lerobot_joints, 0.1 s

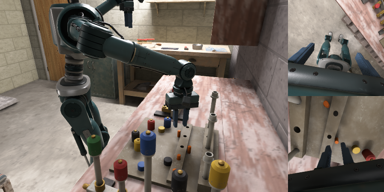R joints 81 84 -102 90 -91 69 -80, 383 -525 70, 0 0 -100, -100 7 0, 26. L joints 121 28 -82 115 -56 98 -88, 301 59 389, 0 0 -100, 0 -100 0, 110. Torso joints 483. Base. Camera 96 -1094 458, 23 89 -40, 97 -25 0
{"right_j1.pos": 81.4, "right_j2.pos": 83.8, "right_j3.pos": -102.3, "right_j4.pos": 89.7, "right_j5.pos": -90.7, "right_j6.pos": 68.9, "right_j7.pos": -79.9, "right_grip.pos": 24, "left_j1.pos": 120.6, "left_j2.pos": 27.7, "left_j3.pos": -81.6, "left_j4.pos": 114.7, "left_j5.pos": -55.5, "left_j6.pos": 97.8, "left_j7.pos": -88.4, "left_grip.pos": 100, "t1.pos": 482.6, "forward.pos": 0.0, "left.pos": 0.0, "turn_left.pos": 0.0}

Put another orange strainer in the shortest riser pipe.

{"right_j1.pos": 80.8, "right_j2.pos": 84.2, "right_j3.pos": -102.6, "right_j4.pos": 89.2, "right_j5.pos": -90.6, "right_j6.pos": 67.9, "right_j7.pos": -81.0, "right_grip.pos": 24, "left_j1.pos": 120.6, "left_j2.pos": 27.7, "left_j3.pos": -81.7, "left_j4.pos": 114.7, "left_j5.pos": -55.5, "left_j6.pos": 97.8, "left_j7.pos": -88.4, "left_grip.pos": 100, "t1.pos": 482.6, "forward.pos": 0.1, "left.pos": 0.0, "turn_left.pos": 0.0}
